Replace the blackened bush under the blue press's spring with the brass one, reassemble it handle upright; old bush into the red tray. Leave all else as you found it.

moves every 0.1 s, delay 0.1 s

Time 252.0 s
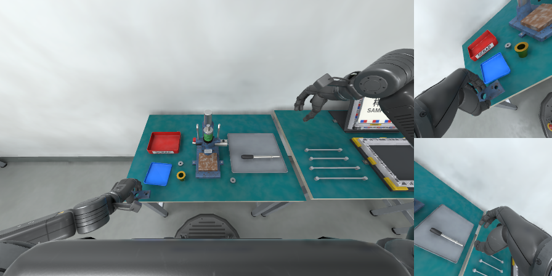C552 R586583344500600500499500600040t515519625i524574626m506575625r490540566l479539560e632568263 L430652296500600499503499400026t515474624i520433625m504433625r488434622l473437609e368579228 E500552

L545494520501503500500
L551497513501502499500
L554499507e544559516
L556499505500501500500e549553518
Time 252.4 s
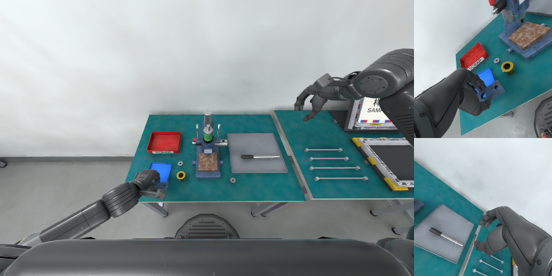C552 R586583344500600500499500600040t515519625i524574626m506575625r490540566l479539560e631568263 L450650301501600500500500400026t515474624i520433625m504433625r488434622l473437609e384605232 E500552

L556500504500502500500e553547519
L555500504e554539518
L554502504e554533518
L553502504e553526517
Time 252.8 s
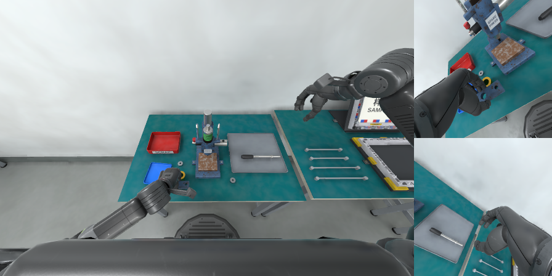C552 R586583344500600500499500600040t515519625i524574626m506575625r490540566l479539560e631568263 L473651303500600500498500400026t515474624i520433625m504433625r488434622l473437609e406623240 E500552

L550506503500501500500
L544510502
L539514502
L535517501
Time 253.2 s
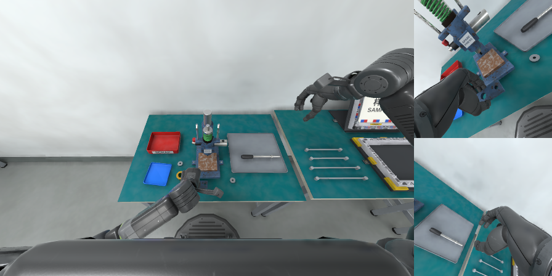C552 R586583344500600500499500600040t515519625i524574626m506575625r490540566l479539560e631568263 L492655304500600500497500400026t515474624i520433625m504433625r488434622l473437609e424629244 E500552

L532518501t502468488i500519494e524504508
L529519501e519502511
L522519501e514501507
L511519500
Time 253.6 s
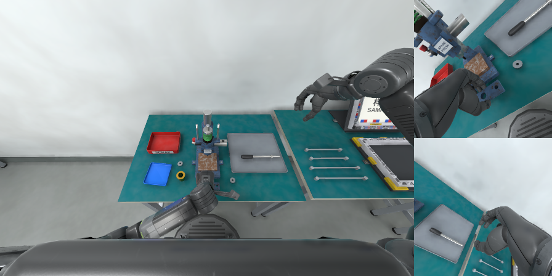C552 R585583344500600500499500600040t515519625i524574626m506575625r490540566l479539560e631568263 L504664304500600500497500400026t515474624i520433626m504433625r488434622l473437609e432631247 E500552

L503517500
L500515499
L499509500
hold
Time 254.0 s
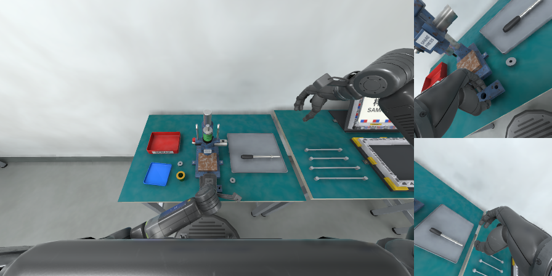C552 R585583344500600500499500600040t515519625i524574626m506575625r490540566l479539560e631568264 L505671304500600500497500400026t515474624i520433626m504433625r488434622l473437609e433631246 E500552

L499499500
hold
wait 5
L499499500t500482495i500511497m500505498r500503499
L499500500t500498500i500501500m500501500r500501500
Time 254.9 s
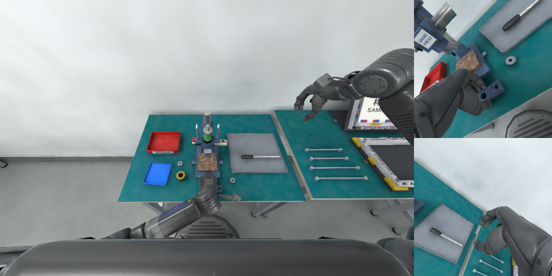C552 R585583344500600500499500600040t515519625i524574626m506575625r490540566l479539560e631568263 L505671304500600500497500400026t515474624i520433626m504433625r488434622l473437609e433631246 E500552

Lt500501500i500499500m500499500r500499500l500499500
Lt500501500i500498500m500498500r500498500l500498500
Lt500501500i500498500m500497500r500497500l500497500
Lt500501500i500497500m500497500r500497500l500497500
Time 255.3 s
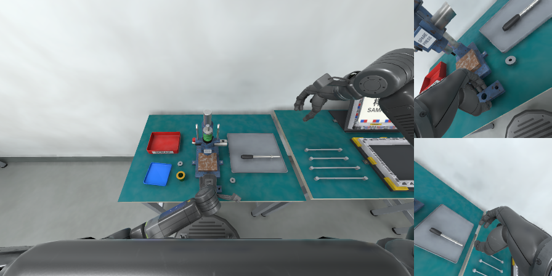C552 R585583344500600500499500600040t515519625i524574626m506575625r490540566l479539560e631568264 L505671304500600500497500400032t515478625i521431626m504431625r488432622l473435609e433631246 E500552

Lt500507499i500493500m500493500r500493500l500489500
Lt500505500m500495500l500488500
Lt500503500r500495500
L499497500i500499500
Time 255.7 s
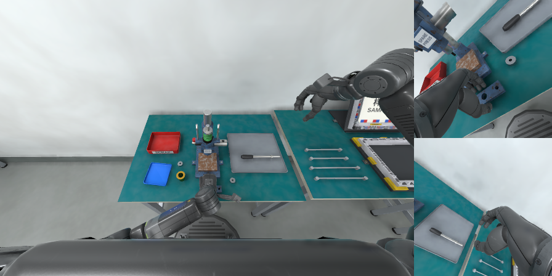C552 R585583344500600500499500600040t515519625i524574626m506575625r490540566l479539560e631568263 L505671304500600500497500400043t515483625i521424626m504425625r488425622l473423610e433631246 E500552

L499483500t500499500
L498468501
L494462502500501500500
L487463503e494498511
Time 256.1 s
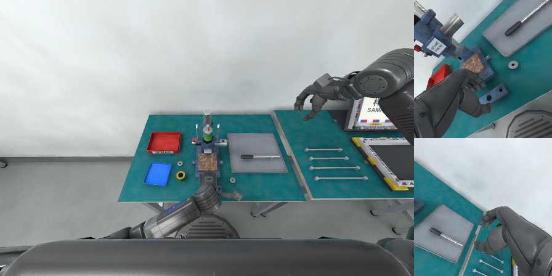C552 R585583344500600500499500600040t515519625i524574626m506575625r490540566l479539560e631568264 L504660305500600500497500400042t515482625i521424626m504425625r488424622l473423610e433631247 E500552

L471469507500503500500
L456474511500505500500
L446478514500505500500
L443478515500505500500
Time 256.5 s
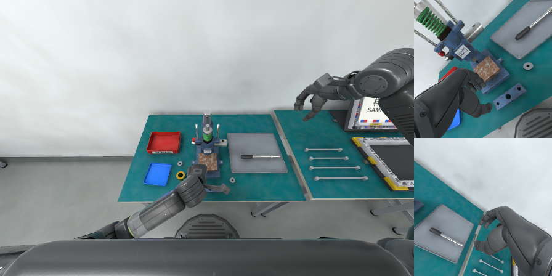C552 R585583344500600500499500600040t515519625i524574626m506575625r490540566l479539560e631568264 L489649308500600500491500400042t515482625i521424626m504425625r488424622l473423610e420627250 E500552

L443478515500506500500e446477504
L444478514500506500500e445471503
L444479514500506500500
L447480513500505500500
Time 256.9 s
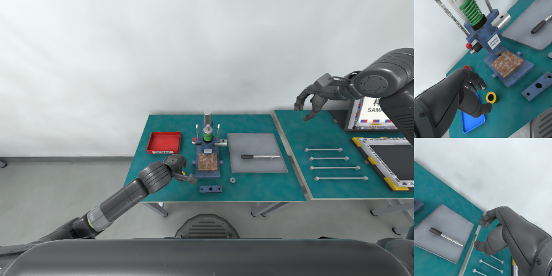C552 R586583344500600500499500600040t515519625i524574626m506575625r490540566l479539560e631568263 L466640314500600500483500401042t515482625i521424626m504425625r488424622l473423610e397616250 E500552

L466487508500503500500
hold
L499499500
hold
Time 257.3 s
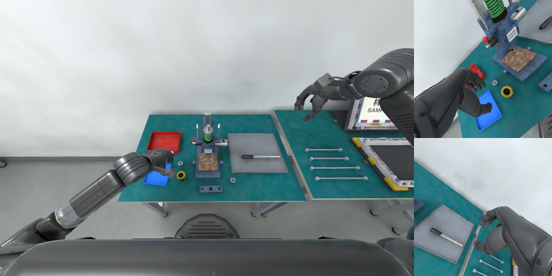C552 R586583344500600500499500600040t515519625i524574626m506575625r490540566l479539560e631568263 L457637316500600500480500402042t515482625i521424626m504425625r488424622l473423610e389610249 E500552

hold
Lt500503501i500496501m500504498r500501500
Lt499512501i498486501m500518487r500514494l501506499
Lt500522500i496477499m501530468r502532475l504523491
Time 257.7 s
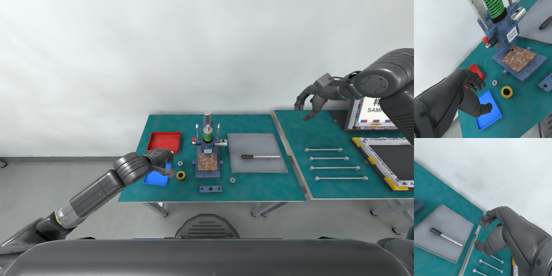C552 R586583344500600500499500600040t515519625i524574626m506575625r490540566l479539560e631568263 L457637316500600500480500402046t515486625i520418627m504432621r488428620l473424609e389610249 E500552

Lt500525498i495476497m502524459r502533456l506538470
Lt501519497m502512465r504519454l504529458
Lt500510498m501502485r501503473l503513465
Lm500501494r500500491l500500482
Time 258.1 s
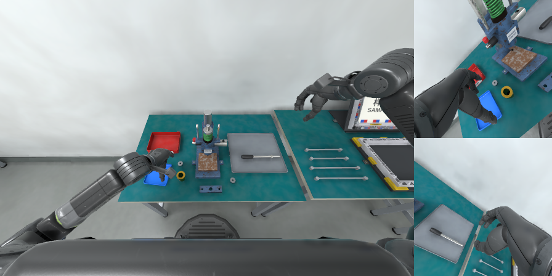C552 R586583344500600500499500600040t515519625i524574626m506575625r490540566l479539560e631568263 L457637316500600500480500402071t515511623i515395624m506457578r490460570l478462568e389610249 E500552

Lm500500497r500500498l501500495
L500500502499501497500t500497501i500502501r500500497l501499496
L504497514493501482500t500492502i500508502
L509494528488502465500t500487501i500511501
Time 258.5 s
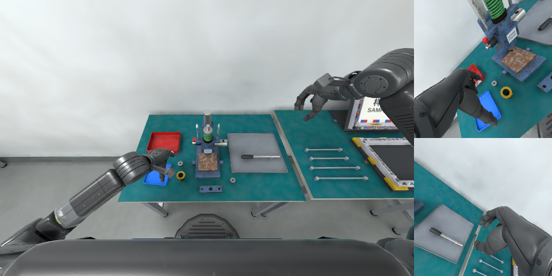C552 R586583344500600500499500600040t515519625i524574626m506575625r490540566l479539560e631568263 L458637318509599496479498402067t515509624i515398625m506457575r490460566l479461560e388609249 E500552

L511490538486501455500t500487501i500512501e501500502
L512490540485501452500t500490500i500511500e516514504
L513491540485501449500t500490500i500512500e529523511
L515492542484501447500t500490500i500511500e541527519
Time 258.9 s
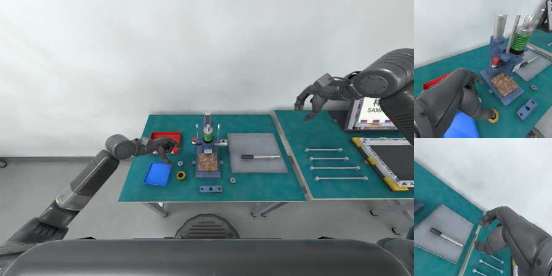C552 R586583344500600500499500600040t515519625i524574626m506575625r490540566l479539560e631568263 L466632333567570476473493404044t515494625i515414626m506457575r490460566l479461560e394612252 E500552

L517493541484500448500t500490500i500511500e552527527
L519493539485501449500t500491500i500511500
L516496531487501458500t500491500i500505500
L510497517493500475500t500492500i500505500
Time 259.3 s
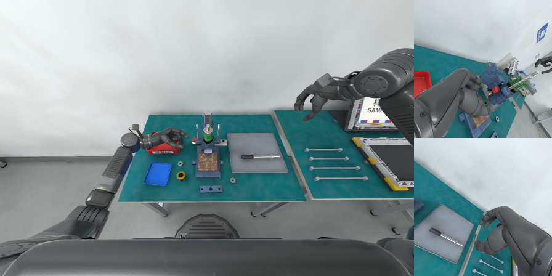C552 R586583344500600500499500600040t515519625i524574626m506575625r490540566l479539560e631568263 L474627348594505466467494406026t515482625i515427626m506457575r490460566l479461560e415621264 E500552

Lt501492499i501512498m500500499r500500499l500500499
L498499499t500500499i499502500r499500500
Lt500499500i499499500
Lr500500501
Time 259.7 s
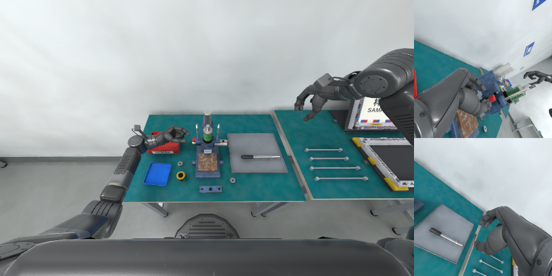C552 R586583344500600500499500600040t515519625i524574626m506575625r490540566l479539560e631568263 L475627349594497467467494406019t515478624i515431625m506457574r490460566l479461559e418622265 E500552

Lm500500501
hold
L504499498501500500500
L510499495503500500500l500500501
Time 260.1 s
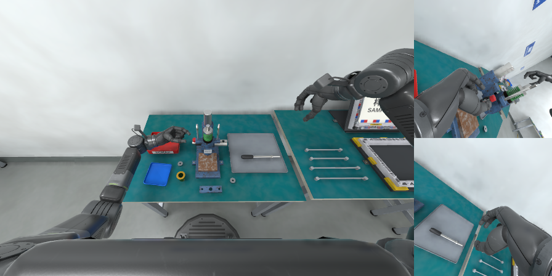C552 R586583344500600500499500600040t515519625i524574626m506575625r490540566l479539560e631568263 L475627349594498467467495406018t515477625i515430625m506457575r490460566l479461559e418622265 E500552

L513499493504500500500
L514499493505500500500
L514499493505500500500
L513499494504500500500
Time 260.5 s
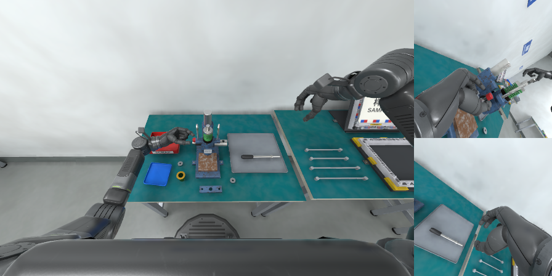C552 R586583344500600500499500600040t515519625i524574626m506575625r490540566l479539560e631568263 L481627347594500467467501406018t515477625i515430625m506457575r490460566l478461560e421624263 E500552

L508499496503500500500
L503499498
hold
hold
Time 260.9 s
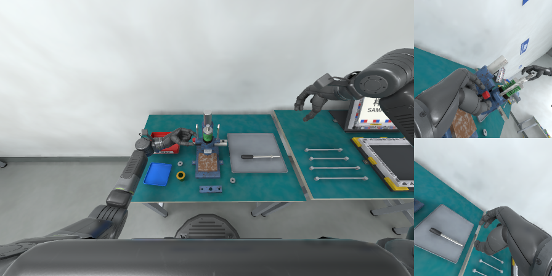C552 R586583344500600500499500600040t515519625i524574626m506575625r490540566l479539560e631568263 L484627346594501467467503406018t515477625i515430625m506457575r490460566l478461560e422625262 E500552

hold
L499499499t500497500i500502500
Lt500494500i500505500
Lt500494500i500505500
Lt500495500i500506500
Lt500495500i501506500
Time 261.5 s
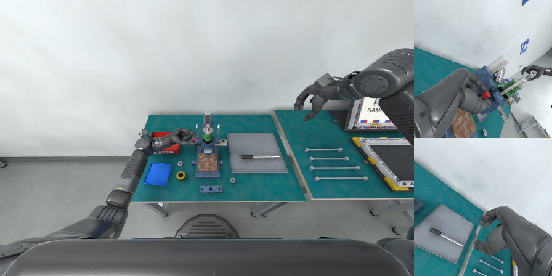C552 R586583344500600500499500600040t515519625i524574626m506575625r490540566l479539560e631568263 L484627346594501467467503406010t515470625i515435626m506457575r490460566l478461560e422625262 E500552

Lt500495500i501506500
Lt500495500i501506500
Lt500497499i500504499m500500499
Lt501490496i501510496m500500497r500500498l500500498
